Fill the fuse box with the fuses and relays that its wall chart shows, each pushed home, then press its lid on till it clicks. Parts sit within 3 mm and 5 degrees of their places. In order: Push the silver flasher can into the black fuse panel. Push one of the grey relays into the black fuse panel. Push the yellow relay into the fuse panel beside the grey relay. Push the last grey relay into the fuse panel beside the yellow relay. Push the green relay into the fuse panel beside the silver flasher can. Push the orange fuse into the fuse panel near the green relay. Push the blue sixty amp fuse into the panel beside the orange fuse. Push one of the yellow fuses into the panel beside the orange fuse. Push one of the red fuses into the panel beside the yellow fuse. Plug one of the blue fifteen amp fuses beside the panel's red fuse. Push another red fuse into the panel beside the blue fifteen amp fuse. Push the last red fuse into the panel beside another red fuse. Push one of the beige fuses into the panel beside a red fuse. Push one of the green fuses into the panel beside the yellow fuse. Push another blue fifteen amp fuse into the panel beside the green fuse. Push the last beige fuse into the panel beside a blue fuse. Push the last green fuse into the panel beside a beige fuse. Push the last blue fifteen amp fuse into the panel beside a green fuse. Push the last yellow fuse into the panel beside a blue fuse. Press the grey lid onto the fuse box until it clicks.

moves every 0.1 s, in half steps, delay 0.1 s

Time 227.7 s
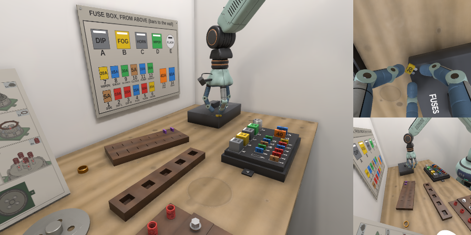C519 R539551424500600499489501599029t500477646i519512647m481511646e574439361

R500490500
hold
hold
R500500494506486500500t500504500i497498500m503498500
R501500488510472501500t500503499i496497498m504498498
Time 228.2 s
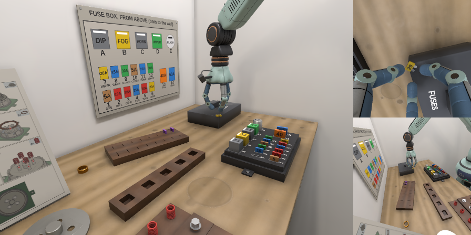C519 R539549424500600500488500599029t500478646i519511647m481511646e574439361

R501498488514462499500t500503500i497498500m502498500
R500498494516458499500t500503499i496498498m504498498
R500500494516456497500t500500501i500500501m500500501
R500498494518452495500t500502499i496498498m503498499
R500498492520448493500t500499501i502501501m498501501
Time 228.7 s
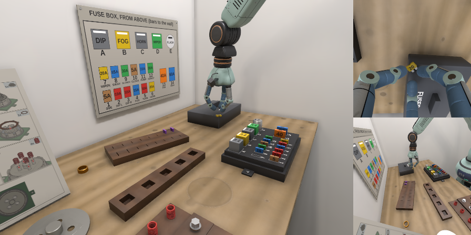C519 R539549422498599515448486584020t500482646i515509646m485509646e575433354

R500498492523444491500i501501501m499501501
R500500492523442487500
R500500492523440483500
R500502492525440481500
R500502492525440479500
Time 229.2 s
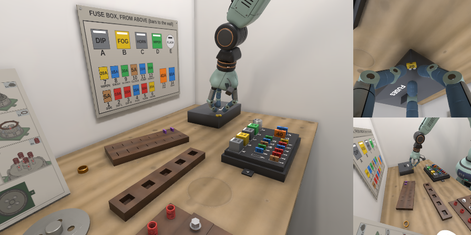C519 R540549420497594535410482540022t500481647i516510647m484510647e576428347

R500502492525442477500
R502502494525446475500
R502506492526446471500
R500506492526446469500
R500506492528446466500
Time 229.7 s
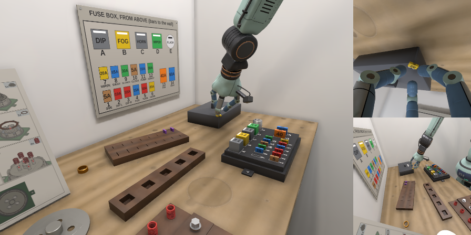C519 R540550419495585552400499492022t500481647i516510647m484510647e575427344

R500506492530444462500
R498508494530446462500
R498508494528448460500
R498510494529452458500
R500510494529456456500
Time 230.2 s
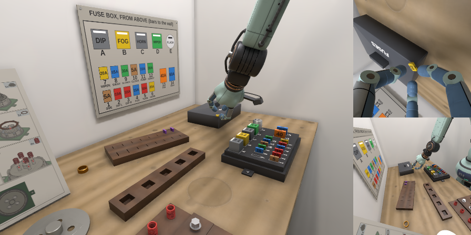C519 R540551417493572569423540451022t500481647i516510647m484510647e571429343

R500510494529460456500
R502510494527464457500
R502512494525468457500
R500512494524470459500
R500510494524472461500
